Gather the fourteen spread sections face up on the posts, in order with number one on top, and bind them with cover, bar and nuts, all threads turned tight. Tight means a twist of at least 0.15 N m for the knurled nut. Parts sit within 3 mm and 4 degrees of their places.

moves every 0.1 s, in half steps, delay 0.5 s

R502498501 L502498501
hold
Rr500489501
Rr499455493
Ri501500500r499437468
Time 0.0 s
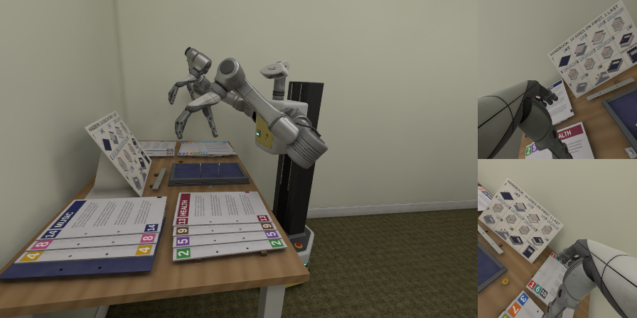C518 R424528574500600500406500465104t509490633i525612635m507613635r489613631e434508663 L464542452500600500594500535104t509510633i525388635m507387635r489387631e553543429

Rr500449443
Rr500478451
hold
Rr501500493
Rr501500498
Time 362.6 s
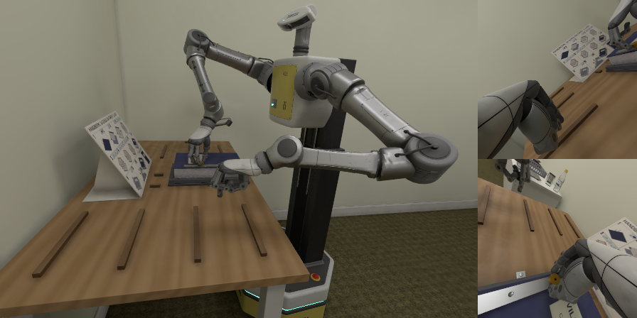C518 R460580489500600501446501416021t515531634i526569636m506569635r489544571e445459553 L488577407462593502592538495000t522453587i519448634m506453580r489457572e618537393

R500498500500588500500t504538482i497481493m499483492r500500497
R502498501499606502500t504536483m500486493r500500497e506548447
R502498501499610502500t503533486i497483494m501488495r500501497
R503498500500612500500t503530488i497486495m501490496r500501497
R501500498502612501500t502526490i498488496m501492497r500501497
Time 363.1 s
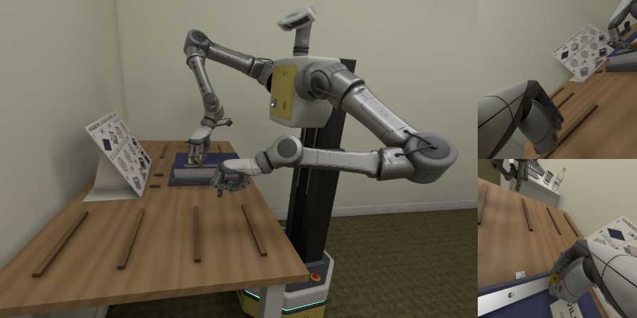C518 R460580489500600501444501417015t516534634i526566635m506566634r489544568e445460553 L488576407462593502592538495000t522453587i519448634m506453580r489457572e618537393

R502500501502610501500t501523492i499490497m500493497r500501497e514556453
R502500501500610500500t501520493m500494497
R502500501500612500500t501518494i498491497m500495498r500501499
R502500501500610500500t500517495i498492497
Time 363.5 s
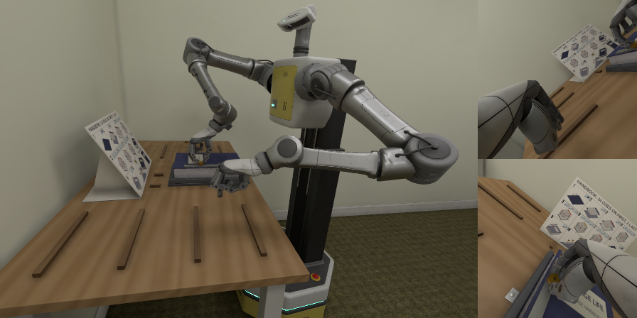C518 R460580489501600499401500485015t516535634i525566635m506564634r489545564e446469543 L489577407462593502592538495000t522453587i519448634m506453580r489457572e618537393

R502500501500610500500t501518494i498491497
R502500501500610500500t501520493m500493497
R500500503500612500500t501522493i498489497
R500500503498612499500t501523492i498488496m499492496
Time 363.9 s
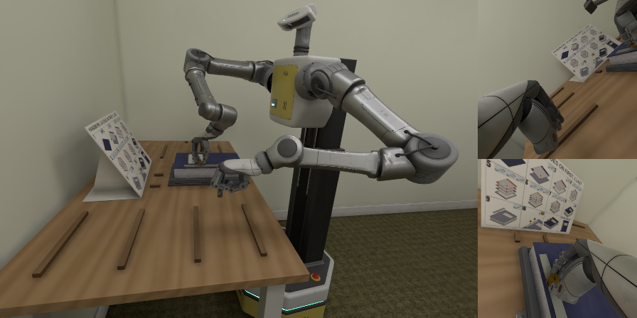C518 R461580489500600499423500564016t516534634i526566635m506565634r489546561e448481535 L489577407462593502592538495000t522453587i519448634m506453580r489457572e618537393

R500500503498612499500t501524491m499491496
R502500504498610499500t501523492m500492497
R502500504498610499500t501523492
R502500504498610499500t501523492i498489496
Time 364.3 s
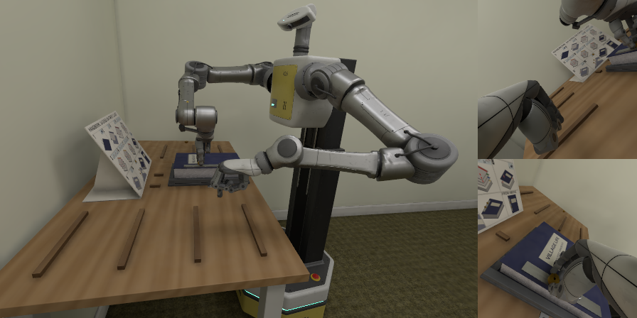C518 R461580488499600500484500599016t516534634i526567635m507565634r489546560e448493535 L488577407462593502592538495000t522453587i519448634m506453580r489457572e618537393

R502500504498612499500t501523492
R502500504498612499500t501522492i498490496m499493497
R502500504498612499500t501521493i498491497e487514604
R502500504498612499500t501521493m500494498
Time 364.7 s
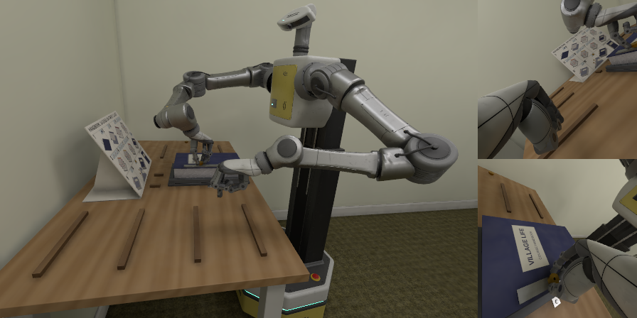C518 R461580488499600500570501571015t516534634i526566635m506564634r489546560e445503545 L488577407462593502592538495000t522453587i519448634m506453580r489457572e618537393

R502500504497612498500t501523492i498490497m500494497
R502500504497604498500t501517495i499492498m500495498
R505498504497564498500t500506498i500497499m500498499
R506498502497524498500t500499500i500500499m499500500
